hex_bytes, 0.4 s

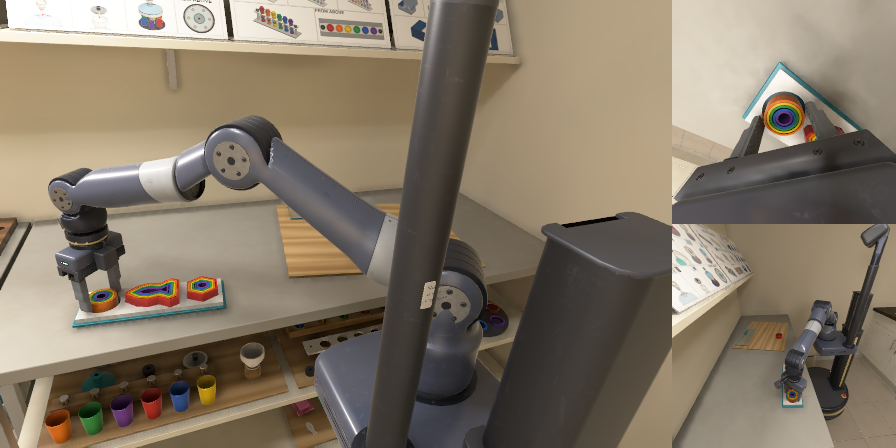R -435 521 685, -1 100 1, 32 -1 95, 62. Base. Camera 558, 3 44 90, 100 -7 0

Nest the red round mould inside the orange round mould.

67C9856257FB7F28EA513800800800
